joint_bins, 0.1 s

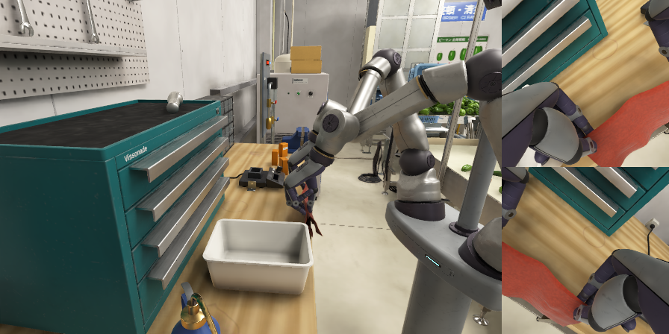R joints -22 18 127 -61 38 85, 456 -160 85, -21 6 -98, 94 -27 -22, 0, tips 16 40 138, 23 56 138, 5 57 138, -11 28 71. L joints -33 34 105 -43 34 48, 509 7 87, -20 6 -98, -94 28 21, 0, tips 16 -41 137, 23 -57 138, 6 -56 138, -11 -28 70. Camera 747 703 464, -12 -94 -33, -99 12 -1

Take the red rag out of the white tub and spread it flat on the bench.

132 134 119 137 128 117 0 128 128 128 128 128 128 128 128 128 128 128 128 130 136 116 138 133 119 0 128 128 128 128 128 128 128 128 128 128 128 128
